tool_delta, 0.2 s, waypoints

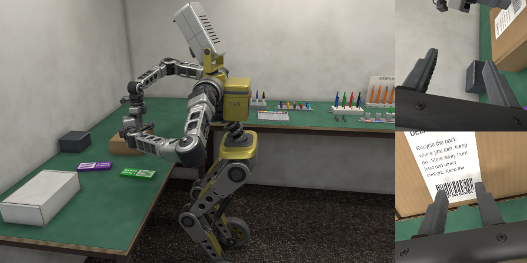R -317 566 1445, 0 100 0, 17 0 99, 36. L -328 476 1238, -38 8 92, 5 100 -6, 60. Base. Camera 1432, -1 38 92, 100 3 0

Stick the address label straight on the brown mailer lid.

R501534460 L501499500500500500500 B500500500
